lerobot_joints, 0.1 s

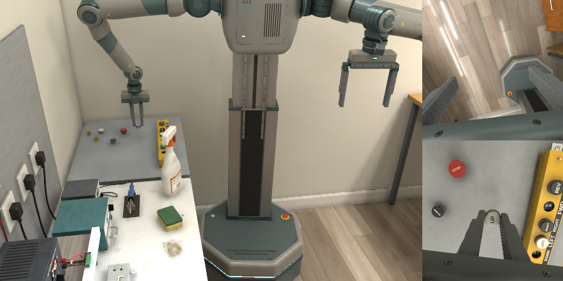R joints -5 89 -106 113 -42 -32 -59, -56 -562 91, 0 -1 -100, -13 99 -1, 27. L joints 74 57 -66 122 88 -103 63, 501 304 443, 0 0 -100, 0 -100 0, 128. Torso joints 931. Base. Camera 1694 -130 948, -88 -4 -48, -4 100 -1
{"right_j1.pos": -4.6, "right_j2.pos": 89.1, "right_j3.pos": -106.4, "right_j4.pos": 113.3, "right_j5.pos": -42.5, "right_j6.pos": -32.2, "right_j7.pos": -59.1, "right_grip.pos": 21, "left_j1.pos": 73.9, "left_j2.pos": 57.0, "left_j3.pos": -66.3, "left_j4.pos": 122.2, "left_j5.pos": 87.9, "left_j6.pos": -103.1, "left_j7.pos": 63.2, "left_grip.pos": 100, "t1.pos": 931.1, "forward.pos": 0.0, "left.pos": 0.0, "turn_left.pos": 0.0}

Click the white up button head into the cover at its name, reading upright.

{"right_j1.pos": -0.5, "right_j2.pos": 87.6, "right_j3.pos": -102.8, "right_j4.pos": 122.8, "right_j5.pos": -22.4, "right_j6.pos": -37.4, "right_j7.pos": -79.6, "right_grip.pos": 1, "left_j1.pos": 73.9, "left_j2.pos": 57.0, "left_j3.pos": -66.3, "left_j4.pos": 122.2, "left_j5.pos": 87.9, "left_j6.pos": -103.1, "left_j7.pos": 63.1, "left_grip.pos": 100, "t1.pos": 931.1, "forward.pos": 0.1, "left.pos": 0.0, "turn_left.pos": 0.0}
